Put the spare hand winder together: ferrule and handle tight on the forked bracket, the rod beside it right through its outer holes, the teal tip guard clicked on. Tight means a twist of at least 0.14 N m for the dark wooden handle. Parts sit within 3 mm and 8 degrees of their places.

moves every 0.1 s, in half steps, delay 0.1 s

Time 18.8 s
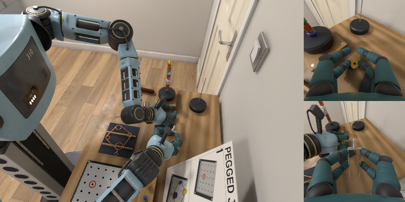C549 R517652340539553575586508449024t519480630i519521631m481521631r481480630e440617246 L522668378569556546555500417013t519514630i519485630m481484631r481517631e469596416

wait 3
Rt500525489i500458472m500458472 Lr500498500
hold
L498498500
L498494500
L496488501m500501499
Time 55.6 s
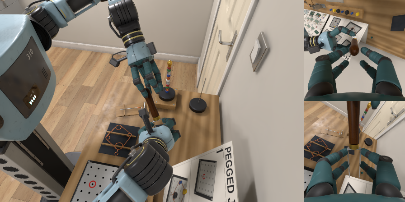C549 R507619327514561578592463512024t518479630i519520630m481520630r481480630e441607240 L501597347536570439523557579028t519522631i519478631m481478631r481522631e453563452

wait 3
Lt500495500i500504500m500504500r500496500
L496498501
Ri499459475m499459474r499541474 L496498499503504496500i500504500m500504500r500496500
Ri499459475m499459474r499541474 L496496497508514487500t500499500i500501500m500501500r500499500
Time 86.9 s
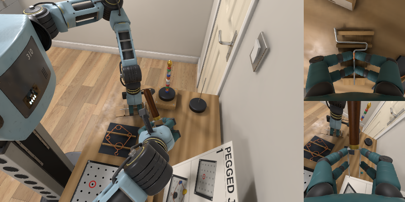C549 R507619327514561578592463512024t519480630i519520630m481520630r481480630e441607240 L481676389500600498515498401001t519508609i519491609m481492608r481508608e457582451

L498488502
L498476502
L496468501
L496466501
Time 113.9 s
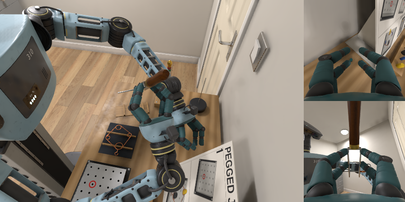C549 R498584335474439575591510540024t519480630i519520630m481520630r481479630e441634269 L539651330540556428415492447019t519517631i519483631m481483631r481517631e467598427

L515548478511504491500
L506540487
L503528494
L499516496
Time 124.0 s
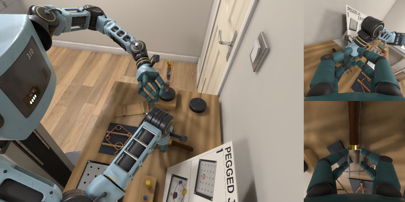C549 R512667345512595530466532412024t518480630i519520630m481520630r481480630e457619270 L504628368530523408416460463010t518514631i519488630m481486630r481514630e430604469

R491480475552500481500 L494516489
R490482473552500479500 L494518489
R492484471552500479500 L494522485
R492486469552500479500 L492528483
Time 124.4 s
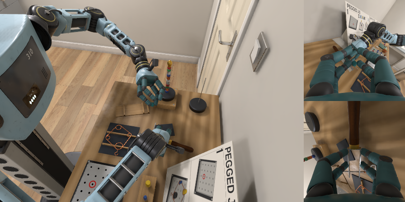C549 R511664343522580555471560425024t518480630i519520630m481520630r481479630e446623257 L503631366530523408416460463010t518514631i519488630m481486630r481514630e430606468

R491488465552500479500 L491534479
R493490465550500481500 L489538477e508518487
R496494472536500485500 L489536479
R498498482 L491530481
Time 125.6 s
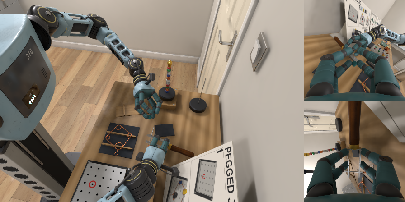C549 R510660336531550581481587454024t518480630i519520630m481520630r481479630e430626247 L500643359530523408416460462010t518514631i519488630m481486630r481514630e432612464

hold
hold
L498498502
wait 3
L507498489498500502500
L513496478499502504500
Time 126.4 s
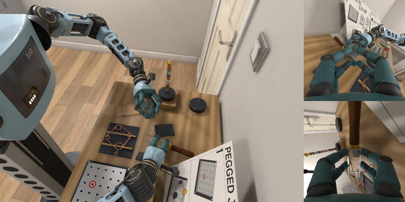C549 R510660336531550581481587454024t518480630i519520630m481520630r481479630e430626247 L500642360530523408416460462010t518514631i519488630m481486630r481514630e432612464

L522492469499504506500
L526490464499504506500
L522492465499504506500
L516496470499502504500
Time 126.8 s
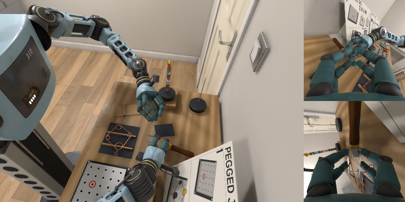C549 R510660336531550581481587454024t518480630i519520630m481520630r481479630e431626247 L504642355528523407417457464010t518514631i519488630m481486630r481514630e436612461

Rt501527487m499460475 L510500481
hold
hold
hold
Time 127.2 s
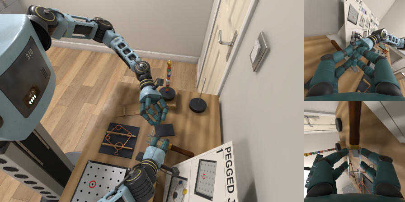C549 R510660336531550581481587454024t519480630i519520630m481520630r481479630e430626247 L506641351527523406418455465010t518514631i519488630m481486630r481514630e440613458

L498498498
hold
L497498496
L498498498
hold
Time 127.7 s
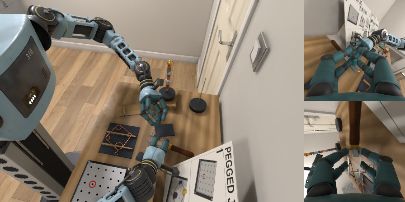C549 R510660336531550581481587454024t519480630i519520630m481520630r481479630e430626247 L506641351527523406418455465010t518514631i519488630m481486630r481514630e440613458

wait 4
L498502498502500502500
L498504498
L497506496
L496508497
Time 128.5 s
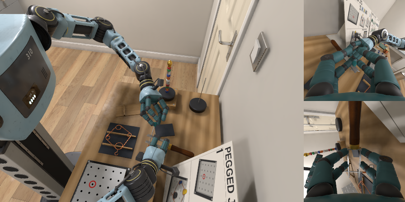C549 R510660336531550581481587454024t519480630i519520630m481520630r481479630e430626247 L506642351527524407418455465010t518514631i519488630m481486630r481514630e441613458

L495508495
L495508495
L495506495
L496506497
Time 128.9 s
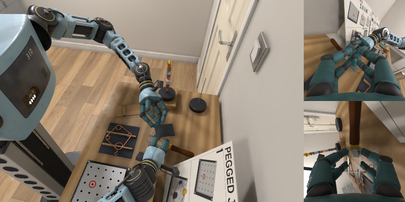C549 R510660336531550581481587454024t519480630i519520630m481520630r481479630e430626247 L505643350527524407418455465010t518514631i519488630m481486630r481514630e441613457

hold
L498502498
hold
hold
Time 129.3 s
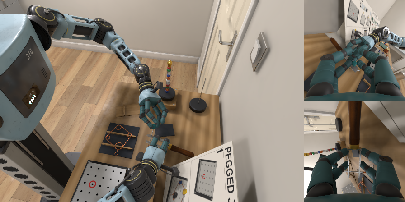C549 R510660336531550581481587454024t519480630i519520630m481520630r481479630e430626247 L505644350527524407418455465010t518514631i519488630m481486630r481514630e441614457

hold
Lr500499500
Lt500502500i500497501m500498500r500501500
Lt500503500i500495501m500496501r500503501
Li500495501r500504501
Lt500502500
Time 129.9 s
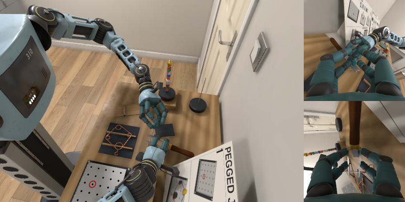C549 R510660336531550581481587454024t519480630i519520630m481520630r481479630e430626247 L505644350527524407418455465014t518515631i519486631m481485631r481515631e441614457

Lr500502500
R498502500 L500494502
R498504498 L501488506
R496506497 L503482510
R495510495 L504480512
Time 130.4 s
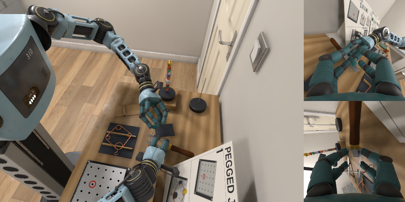C549 R510660336531550581481587454024t519480630i519520630m481520630r481479630e430626247 L505643350527524407418455465018t518517631i519483631m481483631r481518631e441613457

L503484508
hold
R498502498 L498496502
hold
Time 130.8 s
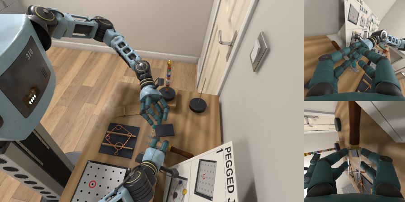C549 R509661335531550581481587454024t519480630i519520630m481520630r481479630e430626247 L506641351527524407418455465018t518517631i519483631m481483631r481518631e441612458

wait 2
Lt500498500i500502500m500503500r500497500
Lt500495500i500505500m500506500r500495500
Lr500495500
Lt500495500i500505500m500506500r500495500
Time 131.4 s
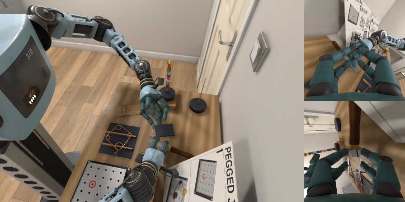C549 R509662335531550581481587454024t519480630i519520630m481520630r481479630e430626247 L506641352527524407418455465015t518515631i519485631m481485631r481516631e440612458

Lt500495500i500505500m500506500r500495500
Lt500495500i500505500m500506500r500495500
Lt500495500i500505500m500506500r500495500
Lt500495500i500505500r500495500
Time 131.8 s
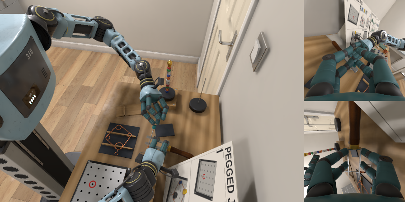C549 R509662335531550581481587454024t519480630i519520630m481520630r481479630e430626247 L506641352527524407418455465003t518509631i519490631m481492631r481510631e440612458

Lt500496498i500507497m500508497r500493497
L498502498t500486493i500522488m500522487r500478488
L496508497t500486493i500522488m500523487r500477488
L495510495t500493497i500512495m500512494r500488494
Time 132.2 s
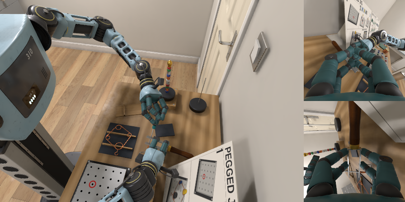C549 R509662335531550581481587454024t519480630i519520630m481520630r481479630e430626247 L506641351527524407418455465000t518505630i519494631m481496631r481506631e440612458

L495512493t500499499i500504498m500504498r500496498
L497510490i500504498
L494512489i500504498r500496498
R498500500500500498500 L494514489t500498499m500504498
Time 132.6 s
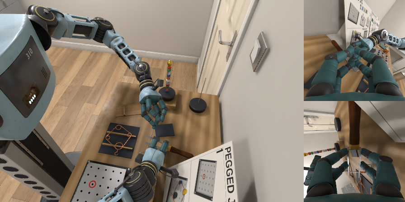C549 R509662335531550581481587454024t519480630i519520630m481520630r481479630e430626247 L506642351527524407418455465000t518506630i519494631m481496631r481508631e441613457

L494514489m500503498
Lr500496498
R500500502 Li500503498m500502499
Rt499526488i501459475m501460476r501542472 L497504492m500502499
L497498496t500498499r500497499
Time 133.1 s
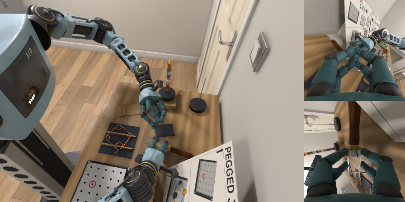C549 R509662335531550581482586453024t519480630i519520630m481520630r481479630e430626247 L506643351527524407418455465000t518507630i519494631m481496630r481508630e441613457

L500494502
L501490506m500502499
L501490506m500502499
hold
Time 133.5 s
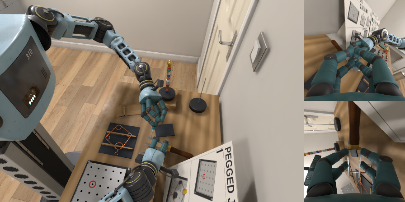C549 R509662335531550581481587453024t518480630i519520630m481520630r481479630e430626247 L506642351526524407418455465000t518506630i519493630m481495630r481508630e441613457

hold
hold
L498498500
hold
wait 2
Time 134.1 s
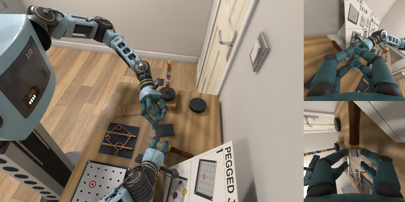C549 R509662335531550581481587454024t518480630i519520630m481520630r481479630e430626247 L506641351527524407418455465000t518506630i519493630m481494630r481508630e440612458

hold
Lt500499500i500503499m500502499r500498499
Lt500504500i500497500m500496500r500503500
Lt500511501i500490501m500488501r500510501
Lt500513501i500487501m500485501r500513501
Lt500509501m500489501r500510501
Li500495500r500505500
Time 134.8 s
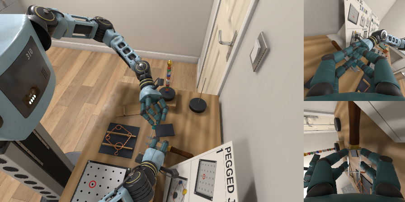C549 R509662335531550581481587454024t518480630i519520630m481520630r481479630e430626247 L506641351527524407418455465014t518516631i519486631m481485631r481515631e440612458

L498502500r500501500
L496506497t500499500m500500499
L493512493m500501500r500499500
L492516489
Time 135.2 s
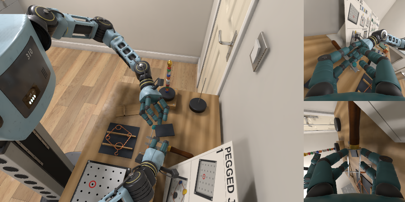C549 R509662335531550581481587454024t518480630i519520630m481520630r481479630e430626247 L506642351527524407418455465022t518519631i519481631m481480631r481520631e440613458

L492516489
hold
Li500501500m500501500r500499500
hold
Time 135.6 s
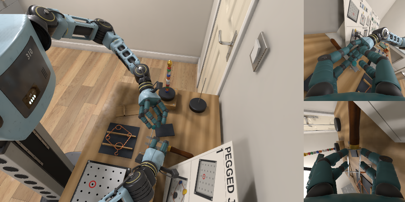C549 R509662335531550581481587454024t518480630i519520630m481520630r481479630e430626247 L505644350527524407418455465021t518518631i519481631m481481631r481519631e440614457

L498500500
hold
Lt500495500i500504500m500504500r500496500
Lt500494500i500505500m500505500r500495500
Li500505500m500505500r500495500
Lt500498499i500503499m500503499r500497499
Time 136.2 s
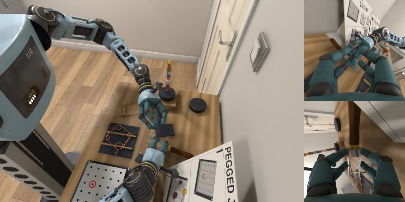C549 R509662335531550581481587454024t518480630i519520630m481520630r481479630e430626247 L505644349527524407418455465014t518515632i519484631m481484631r481516631e440614457

Lt500499500i500502500m500502500r500498500
Li500501500
Lm500502500r500498500
L498498502
L498496502
L500494502m500502499
L501494504m500503499r500497499
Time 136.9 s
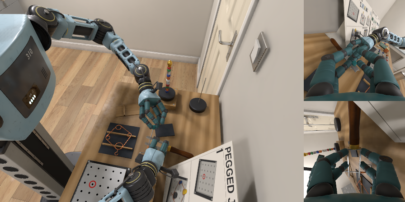C549 R509662335531550581481587454024t518480630i519520630m481520630r481479630e430626247 L505644350527524407418455465009t518512631i519488631m481486632r481514631e440614457

hold
L498496502
hold
Lm500503499
Lr500497499
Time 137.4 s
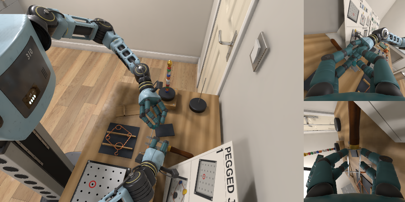C549 R509662335531550581481587454024t518480630i519520630m481520630r481479630e430626247 L505644350527524407418455465009t518512631i519488631m481487631r481513631e440614457

hold
Lr500496499
hold
Lt500508500i500492500m500495499r500505499
Lm500494499r500506499
Lm500493499r500507499
Lm500496500r500504500
hold
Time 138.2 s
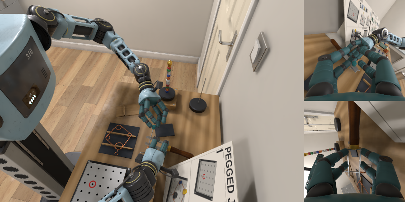C549 R509662335531550581481587454024t518480630i519520630m481520630r481479630e430626247 L505643350527524407418455465023t518520631i519480631m481481630r481519630e440614457

hold
L501494504e504494501
L503484510e505488505
L505470520e502478514
L504454532500500498500e493470523
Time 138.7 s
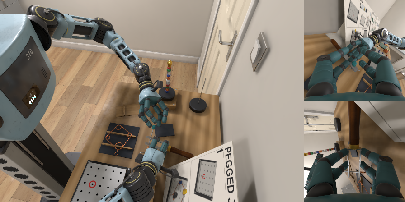C549 R509662335531550581481587454024t518480630i519520630m481520630r481479630e430626247 L505643351527524407418455465024t518520631i519480631m481480631r481520631e440613458

L494442547499500496500
R499500504496498499500 L476438562499498494500
R499502508490496501500 L461440570501496492500
R498502516480490503500 L453446571501496492500
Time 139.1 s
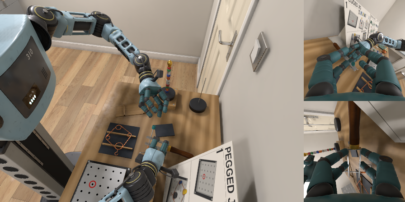C549 R509662335531550581481586453024t518480630i519520630m481520630r481479630e430626247 L505634358528524407417456464024t518520631i519480631m481480631r481520631e437607463

R499504522473486506500 L457456560
R500506528463482507500 L473472538499500496500
R502508528457482508500
R501510526453484508500
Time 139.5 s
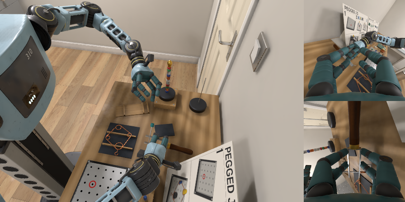C549 R509663339522565573483576438024t518480630i519520630m481520630r481479630e439623251 L498626369531523408417460462024t518520631i519480631m481480631r481520631e426600471

R499512524450486507500
R497512521450488505500
R496514519450490503500
R496514517450492503500
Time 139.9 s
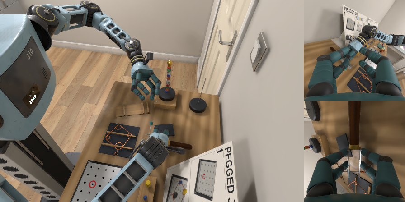C549 R509665342513582556485557420024t518480630i519520630m481520630r481479630e448621257 L498626369530523408416460463024t518520631i519480631m481480631r481520631e426601471

R496516517450492503500
R498514514448494503500
R497514510450496503500
R497508508456498502500
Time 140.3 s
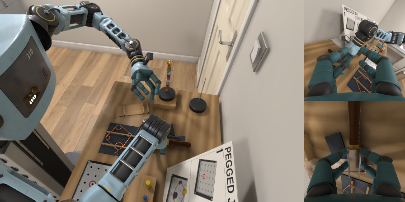C549 R509668345508595530488531406024t518480630i519520630m481520630r481479630e457618268 L498626369530523407416460463024t518520631i519480631m481480631r481520631e426601471

R497504506462498503500
R497500504468498502500
R496500503476498501500
R498498500486500500500
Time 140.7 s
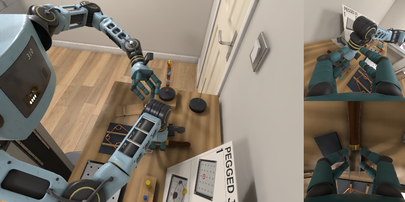C549 R509670345505600505489505401024t518480630i519520630m481520630r481480630e463614280 L498626369530523407416460463024t518520631i519480631m481480631r481520631e426600471

R498500498
R498498498498500500500
hold
hold
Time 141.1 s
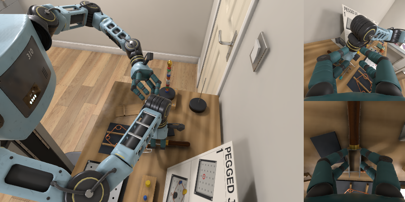C549 R508670345505600500489501401024t518480630i519520630m481520630r481480630e463613281 L498626369530523407416460463024t518520631i519480631m481480631r481520631e426600471

hold
Rt500514495i500477490m500478491r500524489
R498500498t500499500i500499500m500499500r500499500
Rt500498500i500502500m500502500r500498500
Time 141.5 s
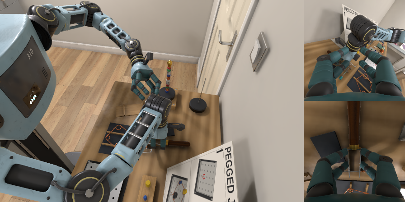C549 R508670346505600500489501401025t518479630i519521631m481521631r481479630e463613281 L498626369530523407416460463024t518520631i519480631m481480631r481520631e426601471

Rt500496500i500504500m500504500r500496500
Rt500497500i500504500m500504500r500497500
hold
hold
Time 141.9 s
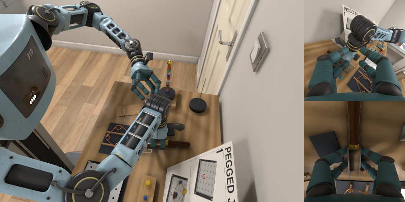C549 R508670346505600500489501401034t518475630i519525631m481525631r481475631e463613281 L498626369530523407416460463024t518520631i519480631m481480631r481520631e426601471

Rt500499500r500499500
Ri500501500m500501500
Rr500499500
Rm500501500
Rt500499500i500501500r500499500
Rm500501500
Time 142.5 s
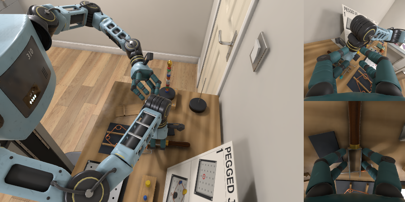C549 R508670346505600500489501401036t518474630i519526631m481526631r481474631e463613281 L498626369530523407416460463024t518520631i519480631m481480631r481520631e426601471

hold
R500494498
R498484498
R498472498
R498462498r500499500
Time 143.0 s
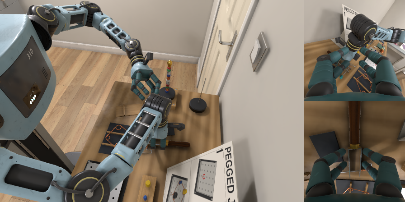C549 R508669345505600500489501401038t518473630i519527631m481527631r481473631e464613281 L498626369530523407416460463024t518520631i519480631m481480631r481520631e426601471

R498444498e506488501
R498424498
R498416498
R498426498
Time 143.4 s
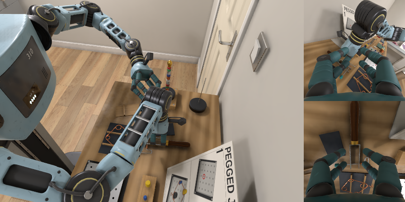C549 R508659346505600500489501401038t518473630i519527631m481527631r481473631e465611281 L498626369530523407416460463024t518520631i519480631m481480631r481520631e426600471

R498446498
R498468498
hold
hold
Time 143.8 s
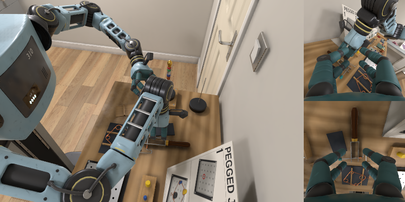C549 R508650345505600500489501401038t518473630i519527631m481527631r481473631e466607280 L498626369530523407416460463024t518520631i519480631m481480631r481520631e426601471

hold
hold
hold
hold
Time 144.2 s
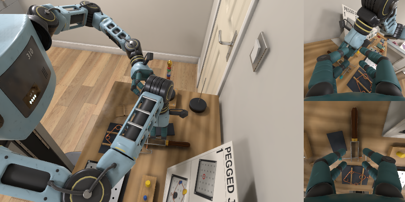C549 R508650345505600500489501401038t518473630i519527631m481527631r481473631e466607280 L498626369530523407416460463024t518520631i519480631m481480631r481520631e426600471

hold
hold
hold
hold
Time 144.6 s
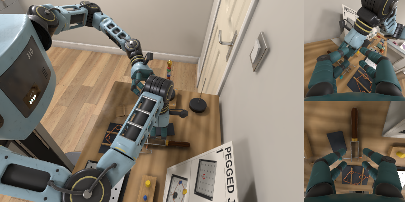C549 R508650345505600500489501401038t518473630i519527631m481527631r481473631e466607280 L498626369530523407416460463024t518520631i519480631m481480631r481520631e426600471

done
